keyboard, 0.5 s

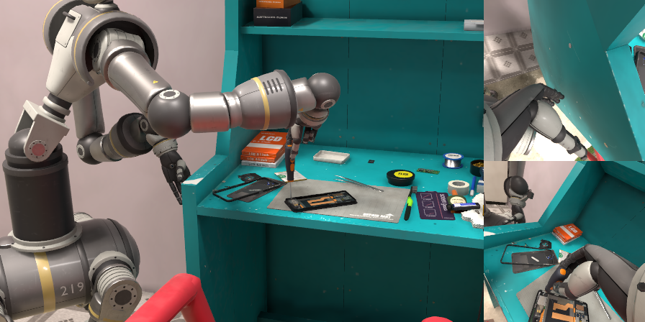R 98 534 1542, -23 97 2, -2 -2 100, 14, tips 13 25 105, 21 52 106, 6 50 105, -9 37 47, -18 35 43. L -156 679 1697, 25 41 -88, -31 -83 -47, 81, tips 13 10 103, 18 -89 104, 3 -89 105, -11 -90 102, -24 -88 86. Camera 1407, -1 34 94, 100 3 0

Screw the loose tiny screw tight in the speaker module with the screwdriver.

R> a1 f5 e6 x14
